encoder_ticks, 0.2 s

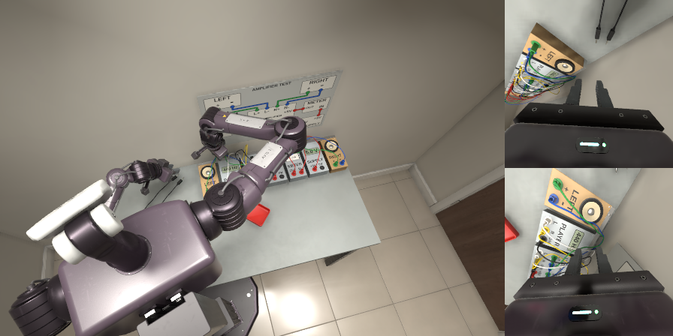R joints 76 72 -93 110 -70 -18 -159, 437 -344 989, 14 -6 -99, 96 25 12, 27. L joints 29 2 -45 82 -54 -50 39, 485 -157 969, 24 -53 -81, 91 41 0, 27. Torso joints 874. Base. Camera -158 -151 2067, 38 -24 -89, -52 -85 0
2908,2871,986,3301,1247,1846,238,27,2376,2069,1539,2978,1434,1481,2489,27,874,0,0,2048

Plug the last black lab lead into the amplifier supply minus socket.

2907,2876,986,3304,1250,1846,237,27,2375,2069,1537,2981,1436,1479,2490,27,874,11,8,2057
